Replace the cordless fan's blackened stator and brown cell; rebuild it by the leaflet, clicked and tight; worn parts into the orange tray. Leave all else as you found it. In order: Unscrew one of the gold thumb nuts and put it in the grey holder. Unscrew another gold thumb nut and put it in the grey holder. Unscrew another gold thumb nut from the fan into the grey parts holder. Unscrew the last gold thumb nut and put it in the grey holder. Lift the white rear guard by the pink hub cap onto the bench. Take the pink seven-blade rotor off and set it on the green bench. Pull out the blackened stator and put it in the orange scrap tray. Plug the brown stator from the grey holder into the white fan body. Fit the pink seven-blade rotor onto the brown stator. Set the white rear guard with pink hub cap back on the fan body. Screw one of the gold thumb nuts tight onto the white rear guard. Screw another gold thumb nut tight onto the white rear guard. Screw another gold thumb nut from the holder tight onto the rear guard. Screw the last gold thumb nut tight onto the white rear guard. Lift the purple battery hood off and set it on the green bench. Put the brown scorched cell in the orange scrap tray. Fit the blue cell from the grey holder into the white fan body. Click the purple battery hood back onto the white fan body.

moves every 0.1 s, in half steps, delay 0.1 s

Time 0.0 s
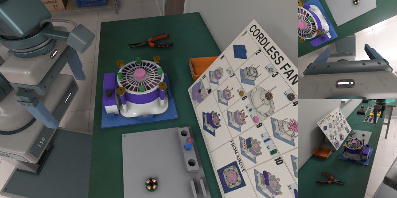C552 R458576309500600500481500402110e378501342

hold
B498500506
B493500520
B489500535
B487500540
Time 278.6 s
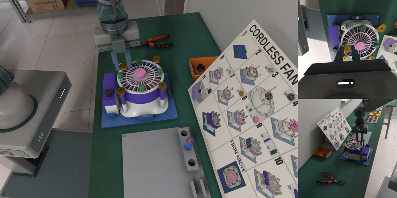C552 R476601361500600500595500530023e398504341

R481516555502404501500
R489528532502426501500
R495534513500452500500
R499530504500476500500
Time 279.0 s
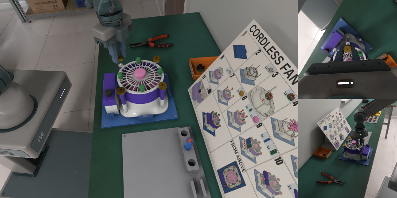C552 R472604372500600500557500582023e399505342

R500522500500500500500
R501512498500548500500
R502508501500596500500
R502508501501620498500
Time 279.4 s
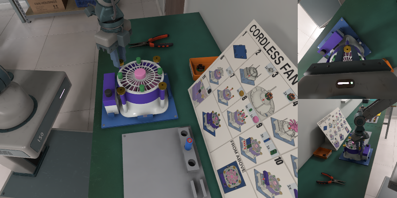C552 R471608373500600500559500581022e402505342

R502508501501624498500
R502506501500624500500
R502506501500624500500
R502506501501624498500
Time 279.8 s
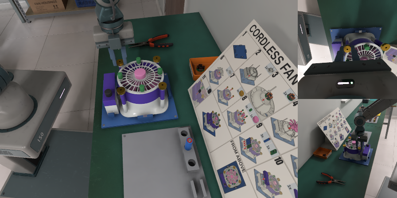C552 R471608373500600500600500507022e401505344

R502506501501624498500
R502506501500624500500
R502506501500624500500
R502506501501626498500
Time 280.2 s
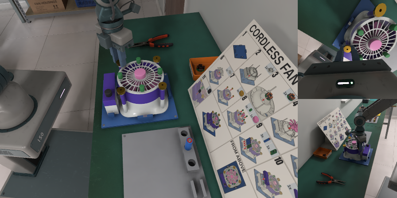C552 R471608373500600500568500427022e400505346

R502506501501626498500
R502506501501624498500
R502506501500624500500
R502506501500624500500
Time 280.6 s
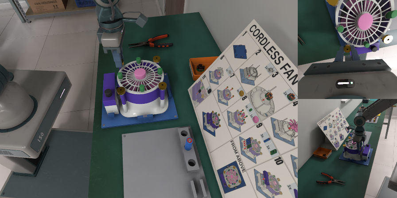C552 R471608373500600500485500401022e400505348

R502506501501624498500
R503506499501624498500
R503506499500624500500
R503506499500624500500
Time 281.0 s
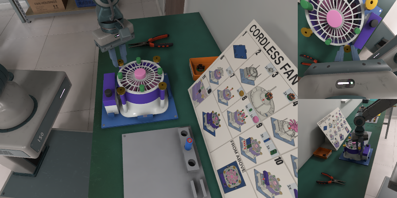C552 R471608373500600500414500449022e399505350

R502504501501626498500
R502504501501626498500
R502504501500624500500
R502504501500624500500
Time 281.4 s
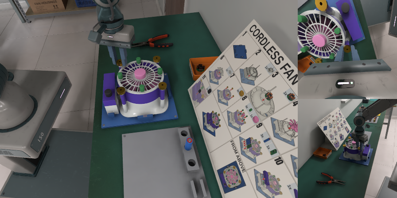C552 R471608373500600500407500536022e399505351

R502504501501616498500
R502504501501576498500
hold
hold
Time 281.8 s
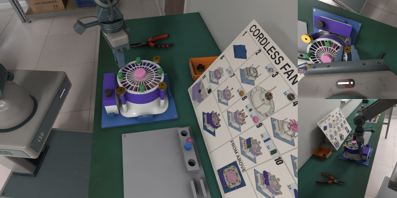C552 R471608373500600500456500590022e399505352

R502504501500502500500
hold
hold
R502504501500452500510
R502502501500402500509
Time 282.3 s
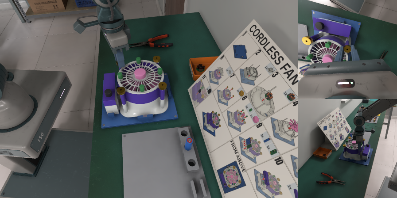C552 R471608373500600500455500589022e399505352

R502502501500380500500
R501498498500378500500
R501498498500378500500
R500500500500378500500
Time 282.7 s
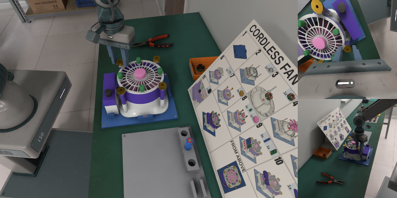C552 R472609373500600500403500523031e399505351

R500500500500378500500
R500500500500378500500
R500500500500378500500
R498500499499378502500
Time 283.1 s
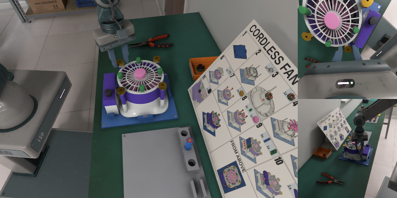C552 R472609373500600500421500439031e399505350

R500500500499378502500e505502487
R500500500500378500500
R501500498500380500500
R500500500500380500500
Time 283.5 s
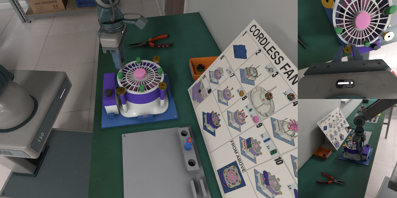C552 R472609373500600500498500400031e400505348

R500502500499378502500
R500500500499378502500
R500500500500378500500
R500500500500378500500
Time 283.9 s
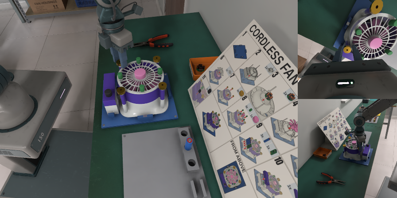C552 R472609373499600500577500436031e401505346

R499500497500378500500
R501500498500378500500
R500500500500378500500
R499500502500378500500
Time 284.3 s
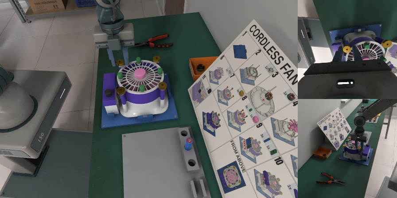C552 R472609373500600500598500520031e401505344

R500500500499378502500e509502482
R501502498499386502500
R501502498500428500500
R499500502501482498469
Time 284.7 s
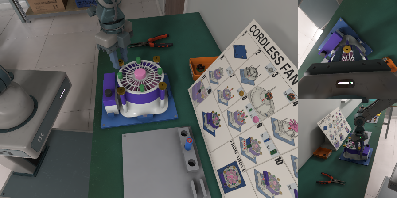C552 R472609373499600500551500586031e402506341

R499498502501546498500
R500500500500596500500
R502500501500618500500
R502500501501622498500
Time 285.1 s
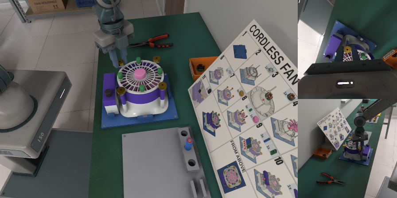C552 R471609373500600500581500558023e402505342

R502498501501622498500
R502498501501622498500
R502498501501622498500
R502498501501624498500
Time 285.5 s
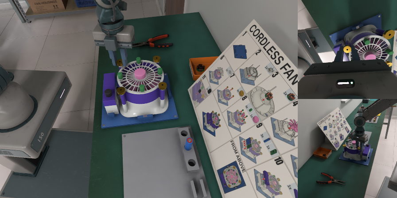C552 R471609373499600500596501473023e401505345

R504498501499624497500
R504498501499622497500
R504498501499622497500
R504498501501624498500
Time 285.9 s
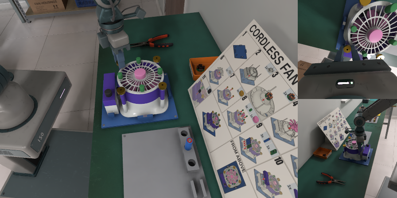C552 R471609373499600500540500408023e400505347

R504498501501624498500
R504498499499622497500
R504498499499622497500
R504498499499622497500
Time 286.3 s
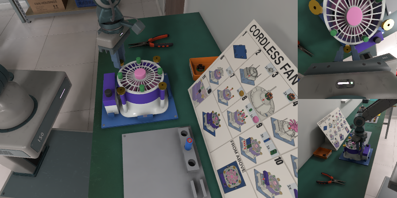C552 R471609373499600500453500412023e400505348

R504498499501622498500
R503498499501622498500
R503498499499624497500
R503498499499624497500
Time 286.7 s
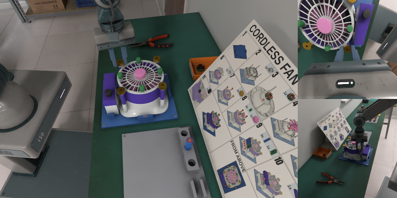C552 R471609373499600500402499481023e400505350

R503498499501622498500
R503498499501622498500
R503498499499622497500
R503498499499614497500
